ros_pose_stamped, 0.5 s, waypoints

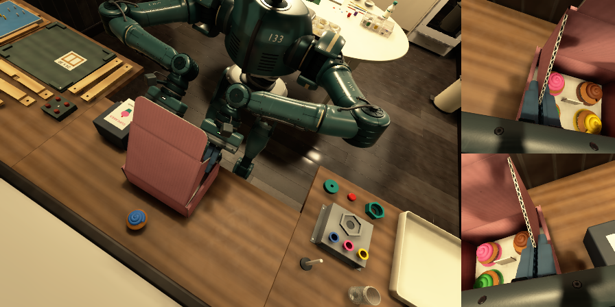R 528 -100 146, 79 -2 -61, -5 -100 -4, 3. L 528 95 150, 68 4 -73, 9 -100 3, 3. Base. Camera 788 222 715, -51 -14 -85, -50 85 16
right_pose: {position: {x: 0.5279, y: -0.1001, z: 0.1464}, orientation: {x: -0.896, y: 0.033, z: -0.442, w: 0.007}}
right_gripper: {position: 0.0025}
left_pose: {position: {x: 0.5284, y: 0.0947, z: 0.1497}, orientation: {x: -0.928, y: -0.046, z: -0.369, w: 0.005}}
left_gripper: {position: 0.0026}
base: {forward: 0.0000, left: 0.0000, turn_left: 0.000}

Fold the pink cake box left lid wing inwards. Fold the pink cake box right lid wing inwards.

right_pose: {position: {x: 0.5135, y: -0.0994, z: 0.1144}, orientation: {x: -0.832, y: 0.011, z: -0.555, w: 0.013}}
right_gripper: {position: 0.0032}
left_pose: {position: {x: 0.5157, y: 0.0965, z: 0.1177}, orientation: {x: -0.874, y: -0.025, z: -0.486, w: 0.005}}
left_gripper: {position: 0.0032}
base: {forward: -0.0002, left: 0.0000, turn_left: 0.000}
